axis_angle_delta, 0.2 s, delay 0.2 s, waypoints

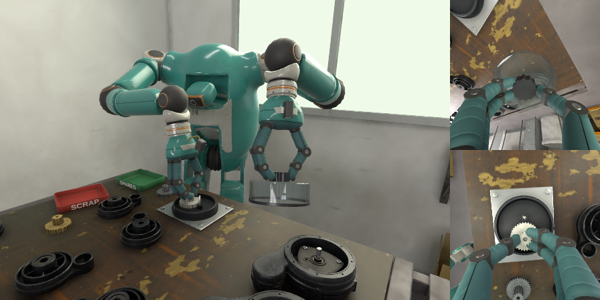R 527 46 43, 17 20 -97, 87 -49 5, 7, tips 0 -14 145, 12 10 145, -12 9 146. L 619 259 147, 35 2 -94, -30 95 -9, 29, tips 0 24 145, 12 -23 146, -12 -22 146. Base. Camera 1113 226 325, -95 -15 -27, -15 99 1

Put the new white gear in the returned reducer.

right position: 0.0 0.0 -0.4; rotation: 0.99 0.02 0.15 0.1; gripper: 0.0; thumb: 0.0 0.9 -0.3; index: 0.0 -0.7 -0.3; middle: 0.0 -0.8 -0.3
left position: 0.0 0.0 0.0; rotation: -0.14 0.85 -0.50 0.9; gripper: 1.5; thumb: 0.0 -2.7 -1.1; index: 0.0 2.2 -0.8; middle: 0.0 1.9 -0.6
base: -0.1 0.0 0.0
